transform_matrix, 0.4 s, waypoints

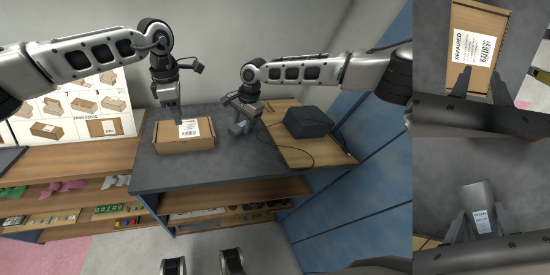R 522 -200 859, 0 0 -100, 88 47 0, 48. L 489 31 955, 0 -9 -100, -100 0 0, 34. Base. Camera 123 -10 1234, 69 -9 -72, -13 -99 0
right matrix: -0.470 0.883 -0.005 0.522 0.883 0.470 -0.001 -0.200 0.001 -0.005 -1.000 0.859; gripper: 0.048
left matrix: -0.002 -1.000 -0.003 0.489 -0.996 0.003 -0.086 0.031 0.086 0.003 -0.996 0.955; gripper: 0.034
base: 0.000 0.000 0.000

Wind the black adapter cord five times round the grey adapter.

right matrix: -0.470 0.883 0.000 0.520 0.883 0.470 -0.003 -0.200 -0.002 -0.002 -1.000 0.862; gripper: 0.038
left matrix: -0.003 -1.000 0.000 0.487 -0.996 0.003 -0.086 0.031 0.086 -0.001 -0.996 0.957
base: -0.061 0.000 0.000
